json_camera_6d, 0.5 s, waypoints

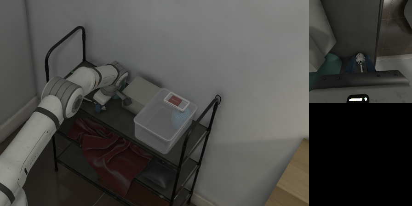R -203 12 1959, -31 51 80, -55 60 -59, 28. Camera 1522, 9 -65 -76
{"arm": {"position": [-0.203, 0.012, 1.959], "rotation": [0.780, 0.618, -0.096, -0.546, 0.599, -0.586], "gripper": 0.028}}

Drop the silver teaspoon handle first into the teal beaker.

{"arm": {"position": [-0.202, 0.004, 1.950], "rotation": [0.784, 0.614, -0.091, -0.540, 0.601, -0.590], "gripper": 0.000}}
